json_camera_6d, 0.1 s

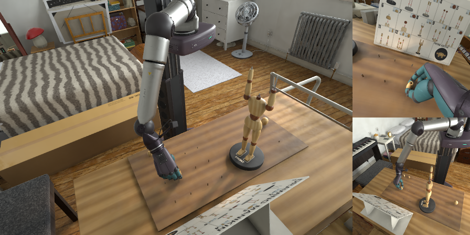R 11 226 812, 41 63 66, 29 59 -75, 3, tips 15 33 124, 16 58 126, 6 44 67, -10 40 59, -21 40 54. Base. Camera 721, -8 -76 -64
{"arm": {"position": [0.011, 0.226, 0.812], "rotation": [0.864, -0.500, -0.058, 0.294, 0.595, -0.748], "gripper": 0.003, "thumb": [0.015, 0.033, 0.124], "index": [0.016, 0.058, 0.126], "middle": [0.006, 0.044, 0.067], "ring": [-0.010, 0.040, 0.059], "little": [-0.021, 0.040, 0.054]}, "base": [0.000, 0.000, 0.000]}

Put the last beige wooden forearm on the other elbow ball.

{"arm": {"position": [0.010, 0.221, 0.808], "rotation": [0.864, -0.500, -0.058, 0.294, 0.595, -0.748], "gripper": 0.000, "thumb": [0.017, 0.043, 0.121], "index": [0.018, 0.047, 0.122], "middle": [0.006, 0.044, 0.065], "ring": [-0.010, 0.041, 0.057], "little": [-0.021, 0.041, 0.052]}, "base": [0.000, 0.000, 0.000]}
